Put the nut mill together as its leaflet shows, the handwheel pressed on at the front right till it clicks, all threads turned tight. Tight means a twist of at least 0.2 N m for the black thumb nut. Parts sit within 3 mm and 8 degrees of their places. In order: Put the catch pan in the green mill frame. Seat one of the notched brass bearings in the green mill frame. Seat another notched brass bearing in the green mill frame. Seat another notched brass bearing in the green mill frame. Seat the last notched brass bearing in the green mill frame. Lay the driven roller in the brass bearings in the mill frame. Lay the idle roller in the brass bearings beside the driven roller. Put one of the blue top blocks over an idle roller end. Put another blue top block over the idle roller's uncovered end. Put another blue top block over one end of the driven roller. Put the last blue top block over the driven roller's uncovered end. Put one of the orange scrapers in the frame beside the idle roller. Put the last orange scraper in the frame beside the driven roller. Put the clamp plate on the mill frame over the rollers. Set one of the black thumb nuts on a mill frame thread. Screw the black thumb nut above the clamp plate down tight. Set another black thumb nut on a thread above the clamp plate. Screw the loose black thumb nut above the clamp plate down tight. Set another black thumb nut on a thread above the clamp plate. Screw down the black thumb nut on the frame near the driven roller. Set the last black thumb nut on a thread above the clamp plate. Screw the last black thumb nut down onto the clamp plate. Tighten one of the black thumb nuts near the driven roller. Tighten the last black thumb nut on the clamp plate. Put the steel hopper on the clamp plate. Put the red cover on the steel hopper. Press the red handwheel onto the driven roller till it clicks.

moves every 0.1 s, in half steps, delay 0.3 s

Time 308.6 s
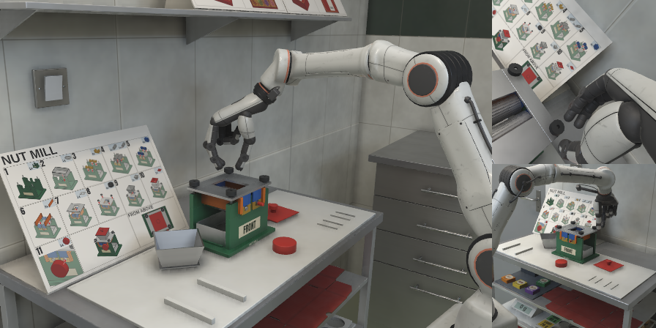C516 R489590568497600500402497518031t521540676i533592678m509592677r486557594l470555584e591523487

R526498465t505507499
R537498497t501502500
R536500530
R526500556t499499500
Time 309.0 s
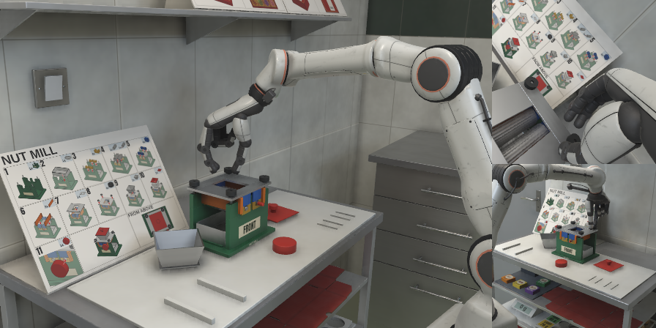C516 R489590557497600501402497518031t521540677i533592678m509592678r486557594l470555584e596518479

R514502567
R495502556m500493498
R479504529m500499499
R466500494
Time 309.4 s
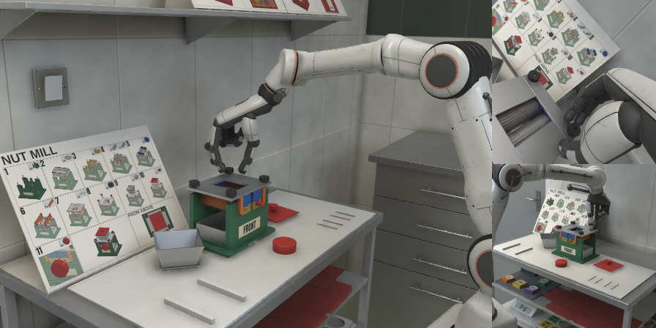C516 R494589564496600501402496518033t522541677i534596679m509595679r486557594l470555584e595520484

R470496476m500501500
hold
R498498495
hold
